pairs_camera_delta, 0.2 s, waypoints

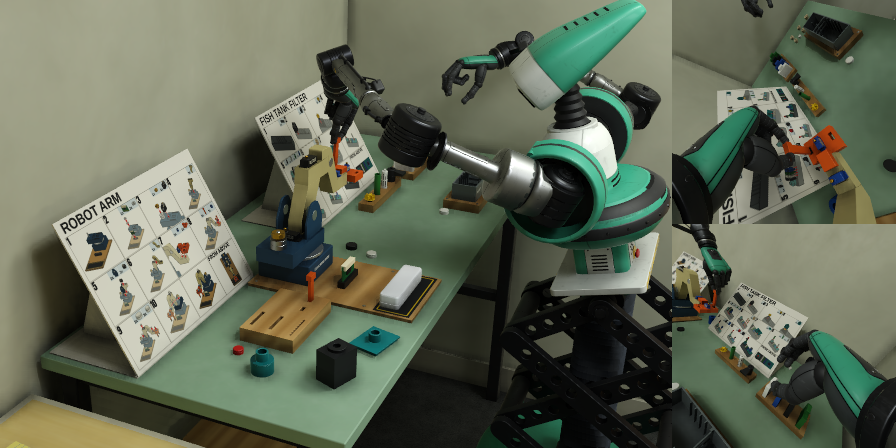R 316 -336 2401, -43 90 6, -90 -42 -14, 30, tips 15 24 125, 23 69 125, 6 70 125, -10 40 66, -22 39 60. L 3 -198 2102, -26 87 42, -42 29 -86, 6, tips 14 -32 124, 16 -62 126, 6 -45 62, -11 -43 55, -22 -42 51. Base. Camera 910, 2 -91 -41

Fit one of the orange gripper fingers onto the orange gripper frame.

R: position x=+0 y=+0 z=+0 grip=+1 thumb thumb_x=+0 thumb_y=+0 thumb_z=+0 index index_x=+0 index_y=+0 index_z=+0 middle middle_x=+0 middle_y=-1 middle_z=+0 ring ring_x=+0 ring_y=+0 ring_z=+0 little little_x=+0 little_y=+0 little_z=+0 | L: position x=+0 y=+5 z=+3 grip=-6 thumb thumb_x=+1 thumb_y=-11 thumb_z=-4 index index_x=+1 index_y=+12 index_z=-3 middle middle_x=+0 middle_y=+0 middle_z=+0 ring ring_x=+0 ring_y=+0 ring_z=+0 little little_x=+0 little_y=+0 little_z=+0 | base forward=+0 left=+0 turn_left=+0.0
